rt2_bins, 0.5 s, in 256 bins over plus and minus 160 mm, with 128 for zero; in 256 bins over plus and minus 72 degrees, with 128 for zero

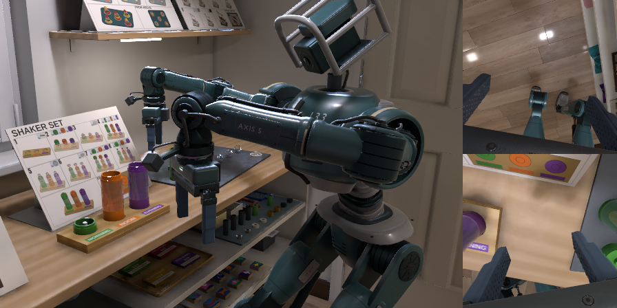R 366 -436 176, 1 1 -100, -55 -83 -1, 73. L 502 212 199, 0 0 -100, 0 -100 0, 110. Base. Camera 799 933 558, -44 -85 -28, -89 45 1

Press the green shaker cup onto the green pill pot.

0 61 64 114 128 128 128 87 128 128 128 128 128 128 0 128 128 128
